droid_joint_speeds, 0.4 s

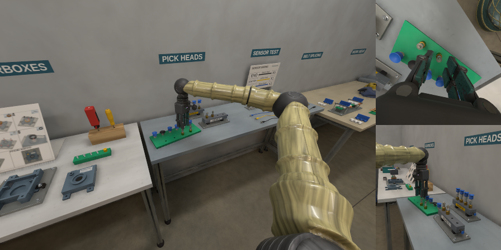R joints 106 58 77 97 -82 -90 15, 770 -378 957, 1 0 -100, -38 92 0, 34. Torso joints 556. Camera 128 -45 1424, 73 -41 -55, -50 -87 0

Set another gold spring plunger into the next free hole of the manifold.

[-0.01, -0.01, -0.02, 0.01, -0.01, 0.02, -0.01, 0.69, 0.000]
